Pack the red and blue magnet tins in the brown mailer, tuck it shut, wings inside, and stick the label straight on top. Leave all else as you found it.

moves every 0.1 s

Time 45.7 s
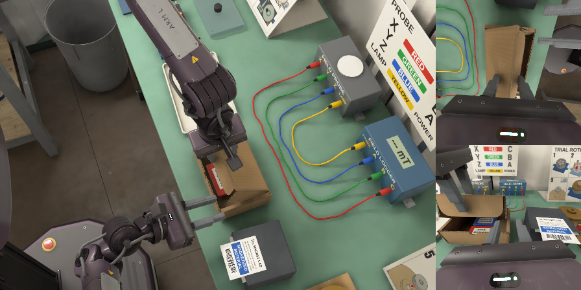C565 R503760333589527536540491409034e462700250 L505756362512599505407513465041e456647406

R466488465476487489500e484498456 L491513498506500482500
R473489465474485488500e484492453 L492513498506500483500
R483493467474484488500e486486454 L493513499505500484500
R493497469474485488500e487482457 L495511499504500486500
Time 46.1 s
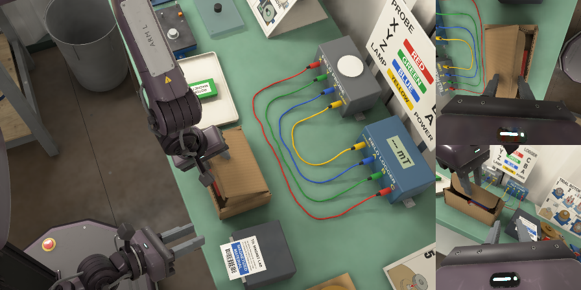C565 R492756317585527546553451431034e456697229 L502761361538592514414540468041e455651406

R503500471474485487500e488479461 L496509499504500488500
R508503472473484488500e496475467 L496508500503499490500e498515498
R509504472473484488500 L497506500502500493500e496516502
R507503477478487490500 L498504500501500496500e497511502
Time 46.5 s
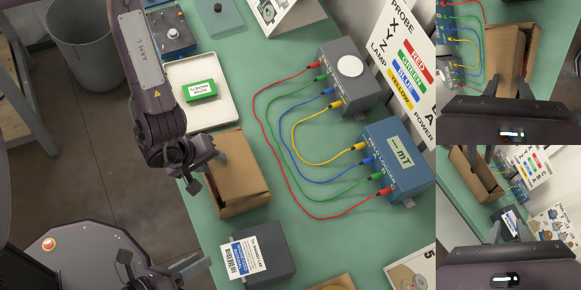C565 R496757303578531554550417475034e454686214 L501765360552583519422555470041e455656405

R503501489489493495500
R500500498
L499500501500500500500
hold
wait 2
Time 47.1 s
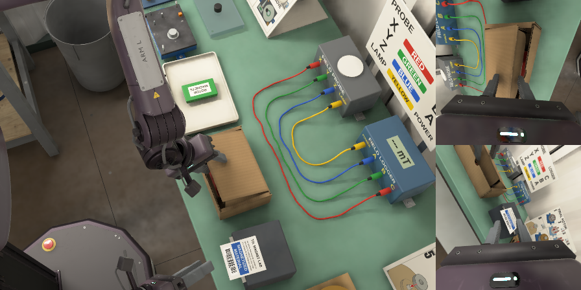C565 R497757301577532555549415481034e455683212 L501765360552583520423556470041e455658405

hold
R500499502
R500499503
hold
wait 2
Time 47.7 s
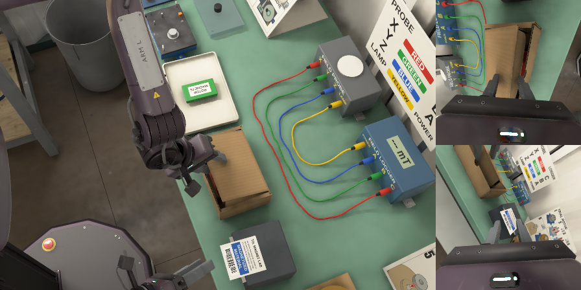C565 R497757302577532555549415481034e455683212 L501765360552583520423556470041e455658405

R505503494489494495500 L498500500499500503508
R511506489479488491500 L496499500497500508500
R511505492482490492500 L494499499495500514500
R508504498488493495500 L493499499494501519500
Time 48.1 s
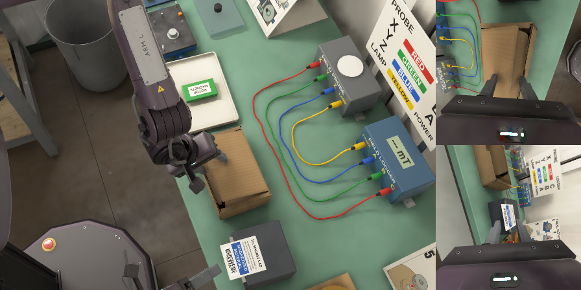C565 R501759299574536557542409503034e457679210 L501765360545588517418548469049e454656407

L495499499493500521500
L494501499492500522500e502497497
R499499501500500500500 L495504500492500522500
L496506500493500520500
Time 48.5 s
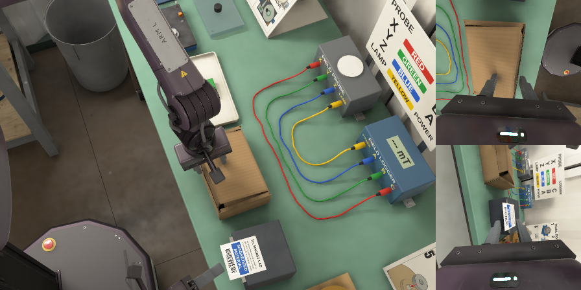C565 R502760299572538558539409511034e457678210 L499765359511599504407512465049e454655407

L496508500495500515500
L497508500496500510500
L498506500498500506500
L498504500
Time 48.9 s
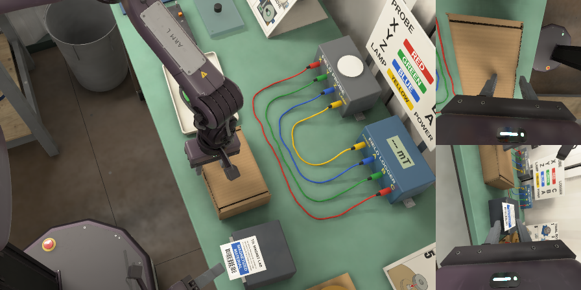C565 R502760299572538558539409511034e457678210 L498768359494600497407493465049e456658402

hold
hold
hold
R501501502 L500497501
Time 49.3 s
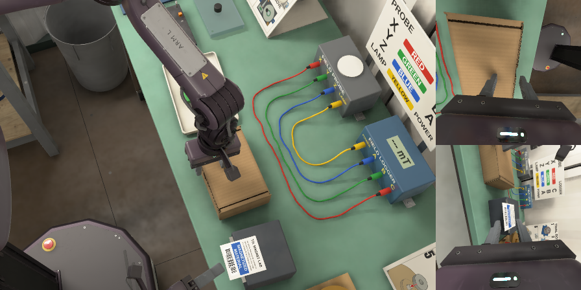C565 R502760299572538558539409511034e457678210 L498769359494600498407494465049e456658402

R504503505 L503491501
R508504508499500500500 L513482502500500499500
R512505510 L523477503501500498500
R512506510 L532476505501500497500
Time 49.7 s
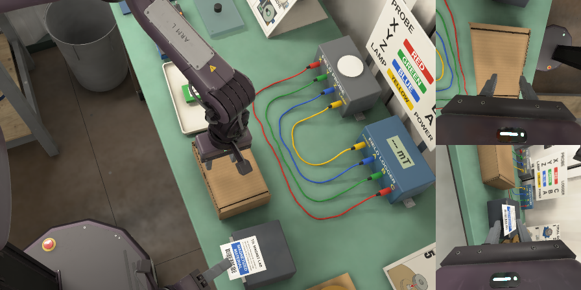C565 R507763303572538557539409512034e459680213 L506761360496600498406496465049e457655401

R510505509 L536477505501500496500
R507503506 L529482504501500496500
R502502504 L517488502
L507494502
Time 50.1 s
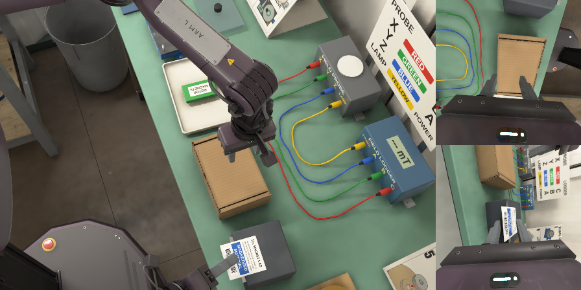C565 R510764305572538557539409512034e460682215 L517755361499600499406499465049e460651396

hold
hold
hold
hold
R500499500
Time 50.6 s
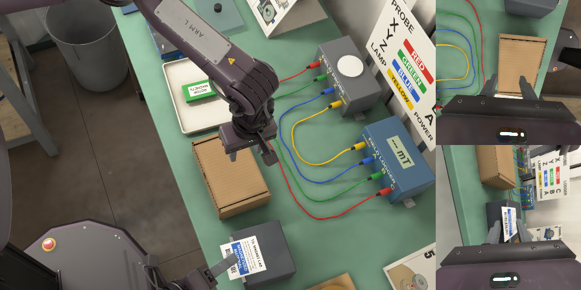C565 R510764305572539557539409512034e460682215 L517754362500600500406500465049e460651396

hold
L498499502
Le501496497
hold
